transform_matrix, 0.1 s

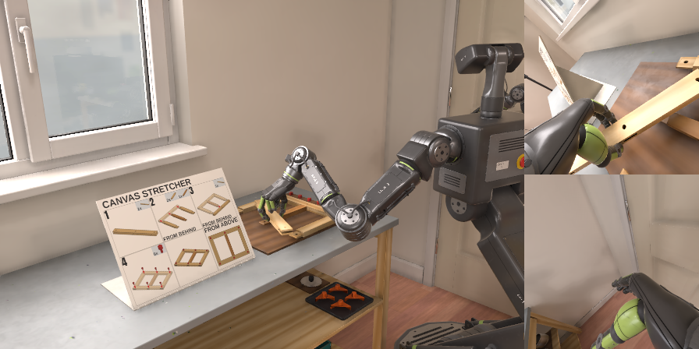R 418 -353 289, 35 71 -61, 80 -57 -20, 96, tips 15 -12 123, 21 106 124, 4 106 125, -13 107 122, -28 104 102. L 349 585 79, -1 -1 -100, -18 -98 1, 30, tips 15 -23 124, 24 -68 125, 6 -69 125, -10 -42 57, -22 -42 51. Base. Camera -1043 1278 712, 86 -41 -30, -43 -90 -2
right matrix: 0.493 0.796 0.350 0.418 0.415 -0.569 0.710 -0.353 0.764 -0.205 -0.611 0.289; gripper: 0.096; thumb: 0.015 -0.012 0.123; index: 0.021 0.106 0.124; middle: 0.004 0.106 0.125; ring: -0.013 0.107 0.122; little: -0.028 0.104 0.102
left matrix: 0.984 -0.179 -0.009 0.349 -0.179 -0.984 -0.007 0.585 -0.008 0.008 -1.000 0.079; gripper: 0.030; thumb: 0.015 -0.023 0.124; index: 0.024 -0.068 0.125; middle: 0.006 -0.069 0.125; ring: -0.010 -0.042 0.057; little: -0.022 -0.042 0.051
base: 0.000 0.000 0.000

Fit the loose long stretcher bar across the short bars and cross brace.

right matrix: 0.493 0.797 0.349 0.418 0.415 -0.568 0.710 -0.353 0.765 -0.206 -0.611 0.289
left matrix: 0.995 0.104 0.002 0.384 0.104 -0.995 -0.001 0.602 0.002 0.001 -1.000 0.071; gripper: 0.015; thumb: 0.018 -0.051 0.115; index: 0.022 -0.053 0.121; middle: 0.006 -0.056 0.120
